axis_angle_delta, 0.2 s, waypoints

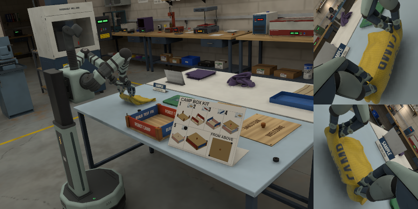R 473 -51 898, 0 0 -100, 91 42 0, 0, tips 15 31 105, 17 43 106, 4 42 105, -10 38 102. L 472 84 897, -1 0 -100, -91 40 1, 1, tips 12 -28 105, 18 -42 105, 1 -41 106, -11 -39 103. Base. Camera -758 -1953 1613, 58 74 -34, 76 -64 -10

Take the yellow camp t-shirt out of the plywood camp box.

right position: -2.5 0.1 -3.3; rotation: -0.18 -0.59 0.79 1.2; thumb: 0.0 2.5 -1.2; index: -0.1 -1.6 -0.7; middle: 0.0 -0.7 -0.4; ring: 0.0 0.0 0.0
left position: -2.5 0.0 -3.3; rotation: -0.29 -0.39 -0.87 1.1; gripper: 0.0; thumb: 0.3 -2.3 -0.9; index: -0.2 1.4 -0.7; middle: 0.2 0.9 -0.5; ring: 0.0 0.0 0.0
